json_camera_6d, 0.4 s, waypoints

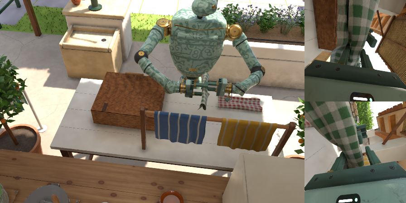R 323 -70 1702, 99 8 -10, -2 -68 -73, 60. L 329 -96 1728, -99 -10 9, 0 -68 -73, 32. Base. Camera 1474, 0 -68 -73
{"right": {"position": [0.323, -0.070, 1.702], "rotation": [0.129, -0.731, 0.670, -0.021, -0.678, -0.735], "gripper": 0.060}, "left": {"position": [0.329, -0.096, 1.728], "rotation": [-0.135, 0.723, -0.678, 0.001, -0.684, -0.730], "gripper": 0.032}, "base": [0.000, 0.000, 0.000]}

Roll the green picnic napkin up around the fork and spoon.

{"right": {"position": [0.323, -0.071, 1.703], "rotation": [0.129, -0.730, 0.671, -0.021, -0.678, -0.735], "gripper": 0.050}, "left": {"position": [0.329, -0.096, 1.728], "rotation": [-0.135, 0.724, -0.677, 0.000, -0.683, -0.730], "gripper": 0.027}, "base": [0.000, 0.000, 0.000]}
